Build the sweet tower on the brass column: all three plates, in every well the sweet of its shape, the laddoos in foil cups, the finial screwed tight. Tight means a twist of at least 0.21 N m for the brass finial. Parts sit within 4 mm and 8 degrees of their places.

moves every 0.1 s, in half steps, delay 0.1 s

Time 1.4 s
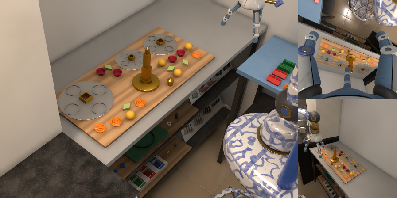C545 R596707552500600500427500431142t500418647i571541647m429541647e624641477

hold
B503501500
B509502500
B518503500
B526505500
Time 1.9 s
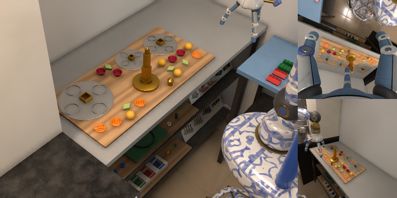C545 R594707554500600500427500431142t500418647i571541647m429541647e623641478

B533507500
B538508500
B542508500
B544509500
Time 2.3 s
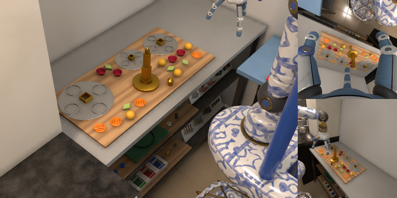C545 R581707563500600500427500431142t500418647i571541647m429541647e611641486

B543509500
B540508500
B536507501
B529506501
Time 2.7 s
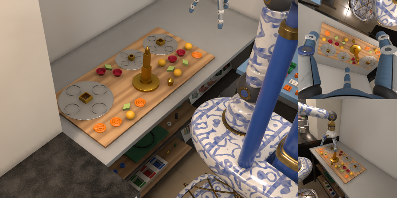C545 R565707573500600500427500431142t500418647i571541647m429541647e596641497

B521504500
B513503500
hold
hold
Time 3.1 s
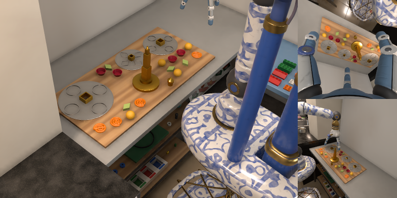C545 R559707578501600500427500431142t500418647i571541647m429541647e587641502

hold
hold
hold
hold
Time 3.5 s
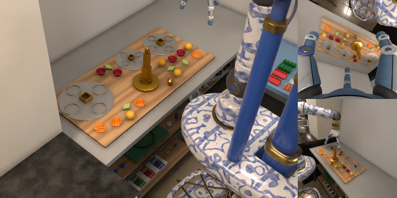C545 R559707578500600500427500431142t500418647i571541647m429541647e587641502

R493502504t500502500i499499500m501499500
R485510510t500507500i494497500m506497500
R472534516t500512500i490494500m510494500
R464560523500498500500t500511500i490495500m510495500
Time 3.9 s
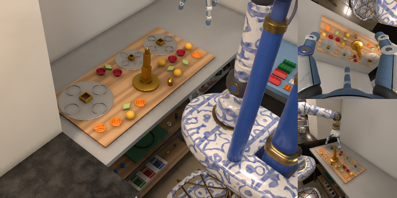C545 R556709579500600500427500431139t500423647i567539647m433539647e586641503

R459578526t500509500i491495500m509495500
R457588526501498502500t500506500i491495500m509495500
R457590526501496502500t500505500i491495500m509495500
R457592526t500505500i491495500m509495500
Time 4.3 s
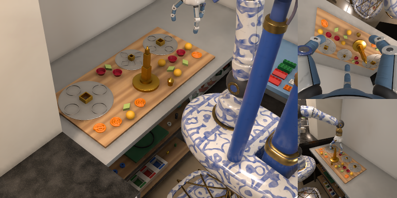C545 R547726585501600499429500430113t500435647i555532647m445532647e578643511

R457594526503496501500t500506500i491495500m509495500
R457594526503496501500t500507500i491494500m509494500
R458594524501496502500t500508500i491494500m509494500
R458594524501496502500t500508500i490494500m510494500
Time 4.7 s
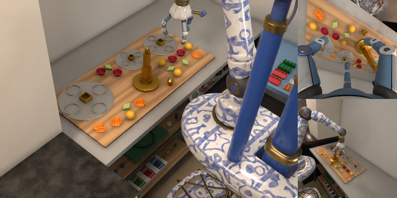C545 R538747591501600499431500428092t500442647i545526647m455526647e567647522

R461594525t500508500i490494500m510494500
R461594525503496501500t500508500i489494500m511494500
R462592522t500509500i489494500m511494500
R465584520501498502500t500512500i495497500m505497500
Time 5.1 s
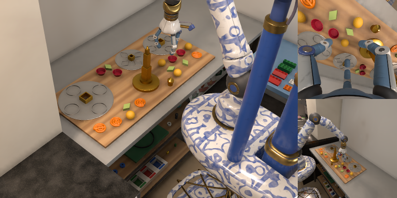C545 R529767596501600499433500426067t500452647i533519647m467519647e556656535

R474566515t500512499i495497499m505497499e467538533
R485546510t500512500e476526519
R493524504t500507498i488493496m512493496
Rt500501500i499500500m501500500
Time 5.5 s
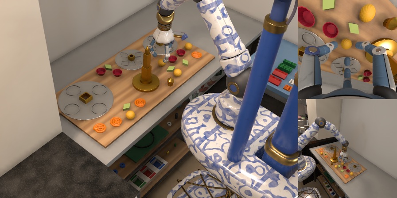C545 R525780599501600499433500425048t500466647i527515646m473515646e548664542

Rt500504499i497498499m503498499
Rt500502501i505503502m495503502
R501502502i503502501m497502501
R502512504
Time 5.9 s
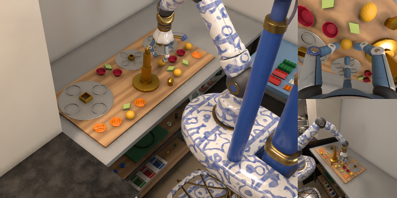C545 R525781599500600499433500425042t500470646i525514646m475514646e548665543

R502524504
R502530504
R501528502
R502524499
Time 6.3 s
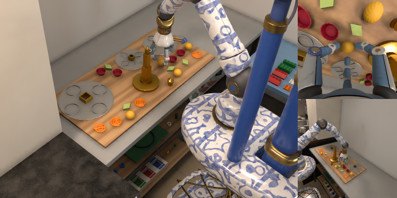C545 R525786600501600499433500425045t500470647i526515646m474515646e547667545

R502518499
R500508500
hold
hold
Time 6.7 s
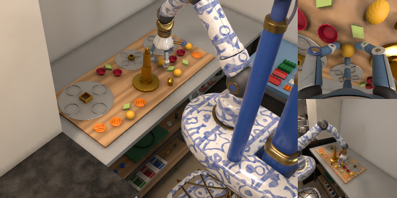C545 R525789600500600500433500425045t500470647i526515646m474515646e546669547

R500500500500498500500t500506500i496497500m504497500
Rt500512500i491495500m509495500
Rt500512500i490494500m510494500
Rt500503499i497498499m503498499
Rt500504498i493496497m507496497
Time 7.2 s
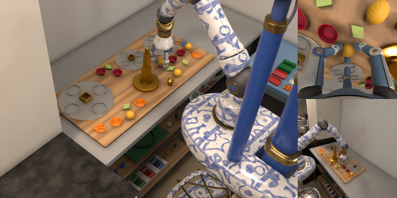C545 R525789600500600500434500425030t500478647i521512647m479512647e546669547

Rt500506496i492495495m508495495
Rt500507497i491495496m509495496
hold
R498496501i492496497m508496497
R490486503
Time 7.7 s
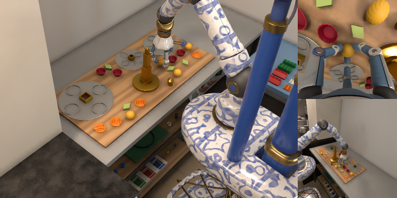C545 R525789600501600499434500425029t500479646i520511646m480511646e546669547

R479476504500502500500
R455474505500504500500
R433474505500504500500
R415478501500506500500
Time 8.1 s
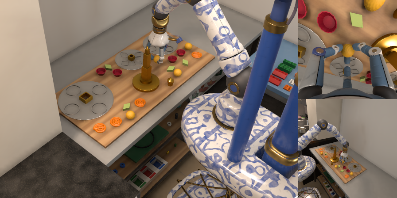C545 R518784601501600499433500426029t500479646i520511646m480511646e545669545

R408480491500510500500
R404484480500510500500
R406488470501510502500e456522475
R411492458501510502500e458518470
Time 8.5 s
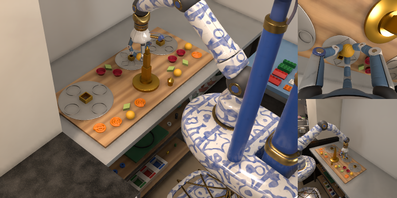C545 R497780598501600500428501431029t500479646i520511646m480511646e537673542

R417494448500510500500e463516467
R427500441498508501500e467512467
R439504442499508503500
R458506454
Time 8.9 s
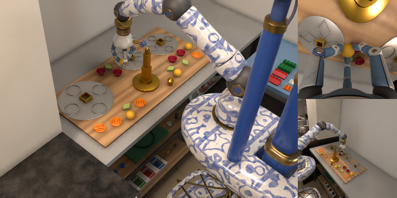C545 R480780587501600499423500436029t500479646i520511646m480511646e528677535

R475510468500502500500
R489508483
hold
hold
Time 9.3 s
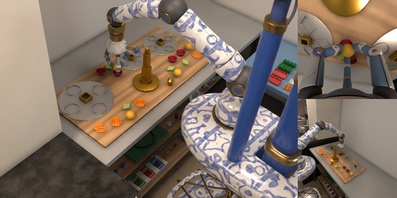C545 R475781581501600500422500438029t500479646i520511646m480511646e525678531

hold
R499512507
R497524513
R497528508
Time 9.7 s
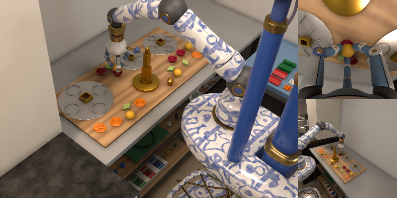C545 R475783582501600500422500437029t500479646i520511646m480511646e525679532

R499524503
R500518500
R500516500
hold
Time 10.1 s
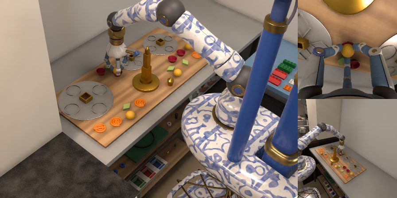C545 R475788582501600500422500437029t500479646i520511646m480511646e523682534

hold
Rt500504499i494497498m507497498
Rt500501499i498499499m502499499
Rt500499500i501500500m499500500
Rt500499500i501501500m499501500
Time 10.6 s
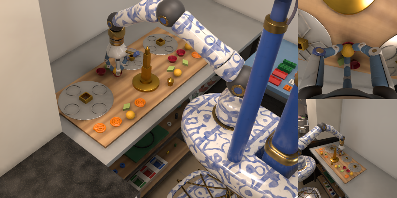C545 R475788582500600500422500437029t500478646i520511646m480511646e523683534

Rt500498500i502501500m498501500
Rt500497500i503502501m498502500
R500504500t500493500i507504501m495503500
Rt500486500i513508502m491506500
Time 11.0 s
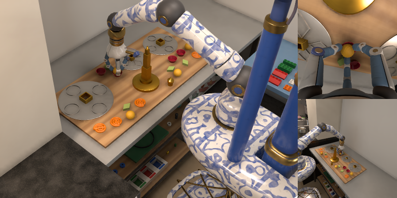C545 R475788582500600500422500437032t500476646i520511645m477512646e523683534

R502508499i515509502m493505500
R501514497t500494500i515509502
R499514498i507504501
R500510500i499500500
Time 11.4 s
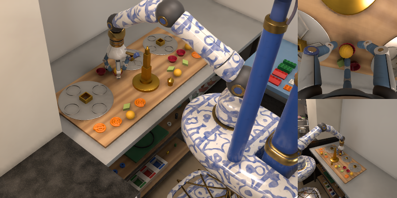C545 R475790582501600499422500437057t500463646i534519647m470518646e523683534

Ri495498500
R500502500
Ri497498500
hold
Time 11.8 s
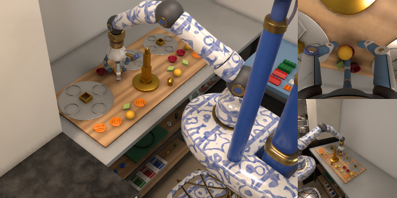C545 R475792582500600500422500437057t500464646i532519647m469518646e522684534

Rt500502500i497498500m502499500
R502498504t500504500i495497500m504498500
R503496505
Rt500504500i495497500m504498500
Rt500504500i496497500m504497500
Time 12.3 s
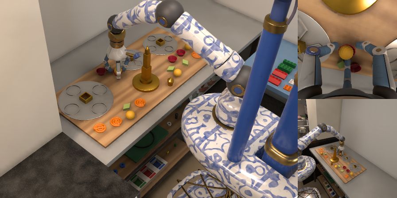C545 R475791583500600500422500437048t500468646i528516647m473516646e522684535

Rt500504500i497498500
Rt500501500i497498499
R500500500t500504499i494497498m505497498
Rt500500501i498499500m501500500
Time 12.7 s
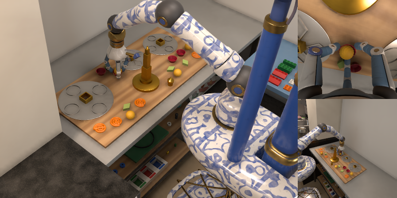C545 R475791583500600500422500437040t500471646i524513646m476514646e523684535

R501498502t500503499i495498498m505497498
R506484508t500503499i496498499
R514468518500502500500t500504499i495497499m505497499
R530458536500510500500
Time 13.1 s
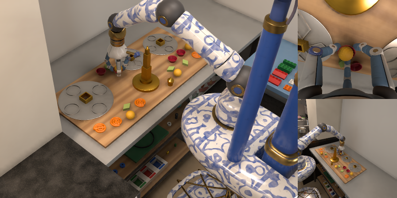C545 R476789584500600500422500438034t500473646i520512645m479512645e523683535

R546456555500516500500t500503500
R561460570500522500500i499499500m501499500
R567466578500526500500i501500500
R567476582500530500500i500501500e524504533
